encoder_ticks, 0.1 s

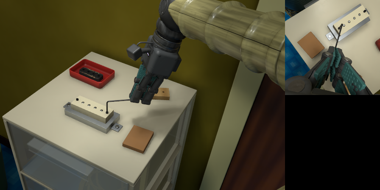R joints 158 30 43 111 -21 -74 95, 553 -70 965, -18 22 -96, 77 64 0, 2. Torso joints 309. Camera 15 -325 1446, 71 33 -63, 47 -88 7
3847,2390,2536,3310,1814,1207,3123,2,309

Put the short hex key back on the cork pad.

3851,2390,2534,3309,1816,1206,3127,0,309
